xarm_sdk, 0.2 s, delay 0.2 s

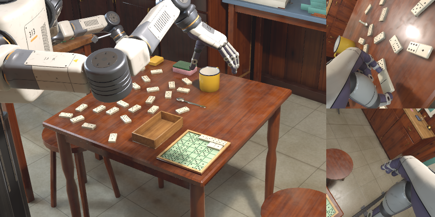R 624 17 375, 0 0 -100, 100 0 0, 96, tips 15 -12 123, 21 106 124, 4 106 125, -13 107 122, -28 104 102. L 242 697 50, 19 18 -96, -69 72 0, 29, tips 15 -15 124, 15 -75 125, 6 -43 69, -10 -41 61, -21 -40 55. Base. Camera 687 -1289 983, -14 86 -49, 99 13 -5
right.set_servo_cartesian([624.3, 16.9, 374.8, 180.0, 0.0, 90.0])
right.set_gripper_position(850)
right.move_thumb(14.9, -12.0, 123.1)
right.move_index(21.1, 105.6, 124.2)
right.move_middle(3.9, 106.3, 125.3)
right.move_ring(-12.6, 106.7, 121.6)
right.move_little(-28.1, 104.4, 102.2)
left.set_servo_cartesian([241.7, 696.8, 50.2, -179.8, 15.3, -136.3])
left.set_gripper_position(256)
left.move_thumb(14.6, -15.3, 124.3)
left.move_index(14.8, -75.2, 125.5)
left.move_middle(6.1, -43.3, 68.8)
left.move_ring(-9.7, -40.7, 60.9)
left.move_little(-20.9, -40.1, 55.0)
base.move(0.0, 0.0, 0.0)

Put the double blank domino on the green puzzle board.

right.set_servo_cartesian([624.7, 16.9, 374.5, 180.0, 0.0, 90.0])
left.set_servo_cartesian([301.7, 600.8, 60.5, -181.0, 15.1, -148.2])
left.set_gripper_position(123)
left.move_thumb(15.5, -28.6, 122.4)
left.move_index(16.0, -63.2, 123.6)
left.move_middle(6.1, -43.3, 64.9)
left.move_ring(-9.7, -41.6, 57.3)
left.move_little(-21.1, -40.9, 52.4)
base.move(0.1, -0.1, 0.0)
